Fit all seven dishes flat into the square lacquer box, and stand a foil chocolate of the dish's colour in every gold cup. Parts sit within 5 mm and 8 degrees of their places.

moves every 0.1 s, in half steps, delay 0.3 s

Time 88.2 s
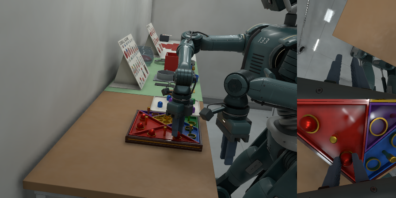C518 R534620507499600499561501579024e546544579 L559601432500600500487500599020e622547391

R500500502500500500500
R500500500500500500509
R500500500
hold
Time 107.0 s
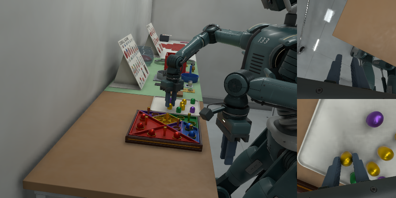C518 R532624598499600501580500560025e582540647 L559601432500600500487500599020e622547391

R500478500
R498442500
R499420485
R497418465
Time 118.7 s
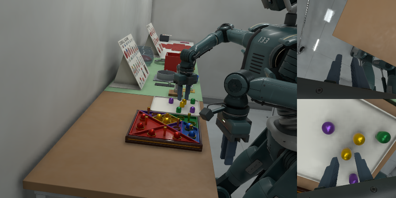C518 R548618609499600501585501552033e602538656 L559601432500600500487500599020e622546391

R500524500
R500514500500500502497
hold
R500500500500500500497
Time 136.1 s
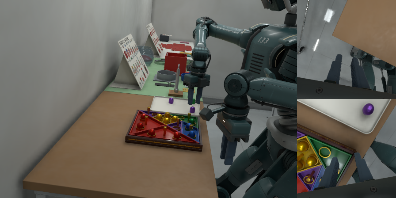C518 R556608570499600499586501552033e577531643 L559601432500600500487500599020e622546391

R515500599500512500500
R515504601500514500500
R515506601502514500500
R516514597502514500500
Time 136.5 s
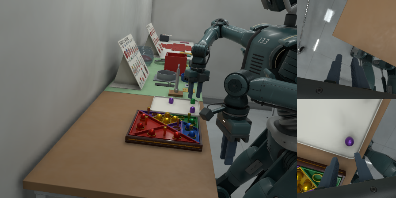C518 R559608593499600500590501543033e602535656 L559601432500600500487500599020e622547391

R514524594502512500500
R511536578500510498500
R506546550500508498500
R503540527502504500500
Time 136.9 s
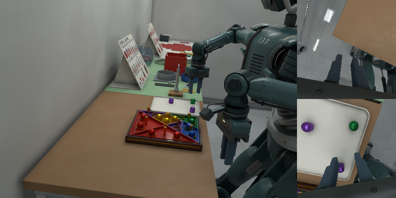C518 R562610615499600500594501533033e624541660 L559601432500600500487500599020e622547391

hold
R500504502
hold
hold
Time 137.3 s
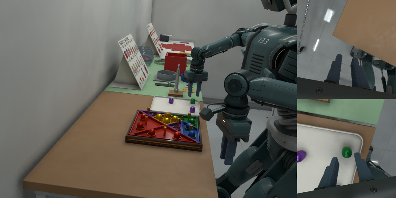C518 R564619625500600501596500529033e628542659 L559601432500600500487500599020e622547391

R500512500
R500524500500500500497
R500526500
R500522500500500500497
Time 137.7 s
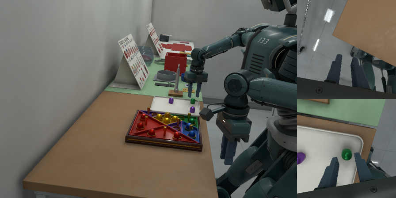C518 R564620625499600501596500529033e627542659 L559601432500600500487500599020e622547391

R502514500
R500506500500500500497
hold
R500500500500500500497
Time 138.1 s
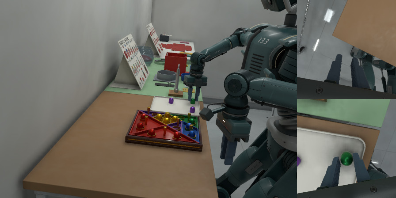C518 R564624625500600501596500529028e625542660 L559601432500600500487500599020e622547391

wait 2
R497462493
R493426482
R487428455
R477450428
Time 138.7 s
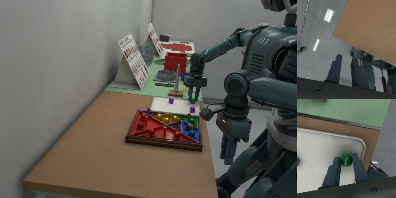C518 R564624625500600501596500529024e626542660 L559601432500600500487500599020e622547391

R470472413
R468488406e393472485
R468498404e383472473
R468500404
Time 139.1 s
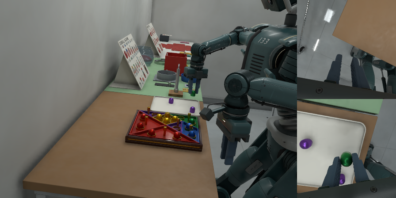C518 R560610613499600501596500529024e615539659 L559601432500600500487500599020e622547391

R470500404
R468500404
R468502404
R468504404e406494428
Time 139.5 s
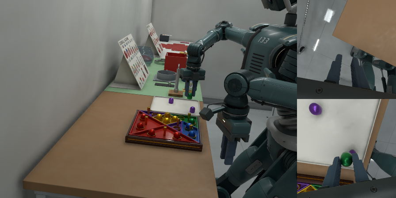C518 R553609592500600501596500529024e589534651 L559601432500600500487500599020e622546391

R468510406e416496428
R470518413e428508429
R478530435e447518439
R486538458
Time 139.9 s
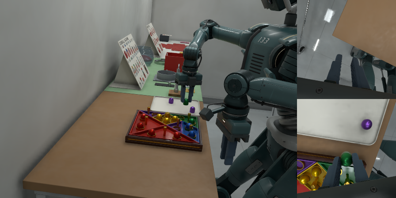C518 R546610570500600500596500529024e568534636 L559601432500600500487500599020e622546391

R493526482
R499508496
R500500500
hold
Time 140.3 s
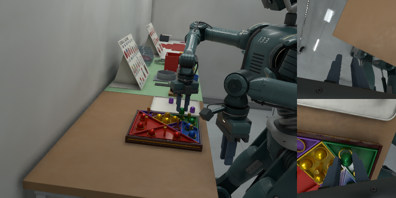C518 R542617557500600500596500529024e560537626 L559601432500600500487500599020e622546391

hold
hold
R500500502
hold
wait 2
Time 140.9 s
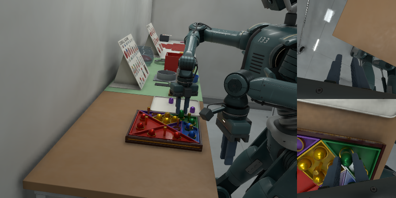C518 R542617557499600500596501529024e560537626 L559601432500600500487500599020e622546391

R500508500
R500516502
R500518500
R500514500
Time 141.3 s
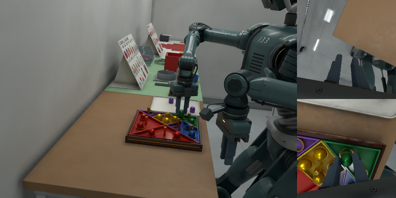C518 R542618557499600500596501529024e560538626 L559601432500600500487500599020e622546391

R500508500
R500504500
hold
hold
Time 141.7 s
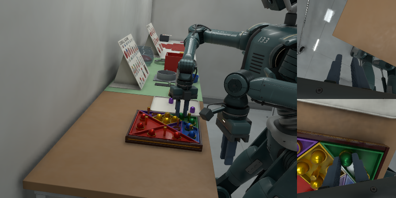C518 R542621557499600500596501529024e560540626 L559601432500600500487500599020e622546391

R500500500500500500509
hold
hold
hold
R500494502
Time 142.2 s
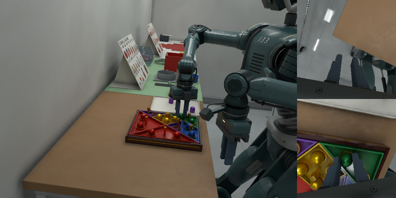C518 R542621557499600500596501529030e560540626 L559601432500600500487500599020e622546391

R503462505
R507434514
R524450545
R540482577
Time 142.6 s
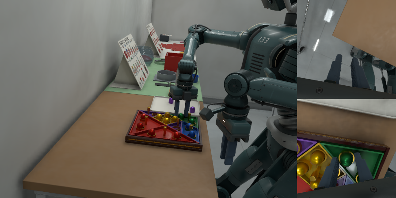C518 R542619558500600500596501529033e561538627 L559601432500600500487500599020e622546391

R547500591
R547502591e588498572
R546508589e593500565
R543518584
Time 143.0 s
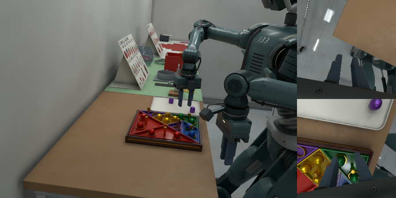C518 R548611570499600500596501529033e574535641 L559601432500600500487500599020e622546391

R532532563
R521540539
R509528518
R503510507
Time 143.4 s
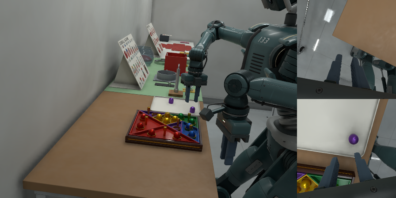C518 R557614589499600500596501529033e593537653 L559601432500600500487500599020e622546391

hold
hold
R498512500
R498524500500500500497
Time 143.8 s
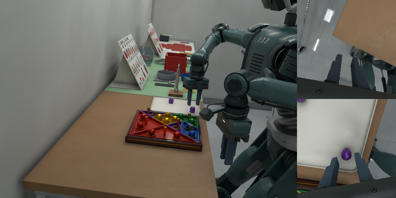C518 R559619593499600500596501529033e595538654 L559601432500600500487500599020e622546391

R500526500
R500522500500500500497
R500514500
R500506498500500500497
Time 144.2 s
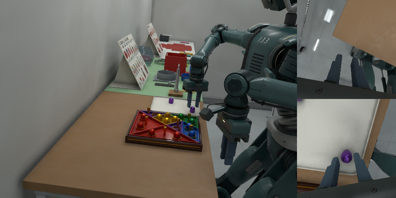C518 R559623593500600500596500529030e594540654 L559601432500600500487500599020e622546391

hold
R500500500500500500497
hold
hold
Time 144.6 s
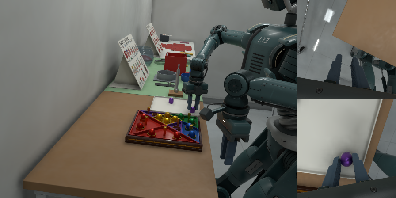C518 R559624592500600500596500529025e593541653 L559601432500600500487500599020e622546391

R497460495
R494424487
R490414469e485462493
R483420452e458460477
R474436436e432462460
R468456422
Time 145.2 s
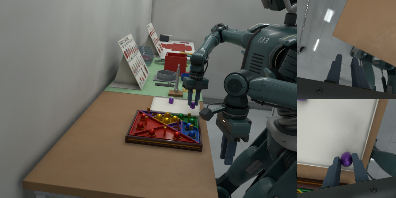C518 R558614590499600500596501529024e592536653 L559601432500600500487500599020e622547391

R466474414
R465486409
R463496407
R463500407e428496419
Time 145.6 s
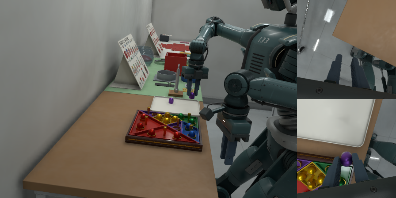C518 R552601575499600500596500529024e576529642 L559601432500600500487500599020e622547391

R465500408e437494414
R465500408e446498414
R465508409e454504415
R464518411
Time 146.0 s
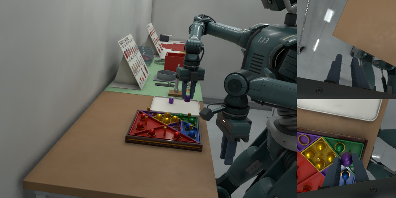C518 R544600554500600500596500529024e559527623 L559601432500600500487500599020e622547391

R472540427
R478562447
R487570473
R496562491
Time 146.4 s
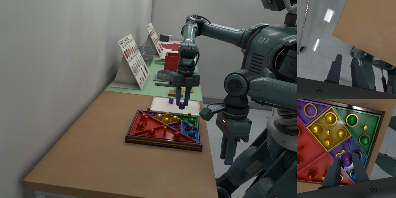C518 R537603534500600500596500529024e550531604 L559601432500600500487500599020e622547391

R500536500
hold
R500500502
hold
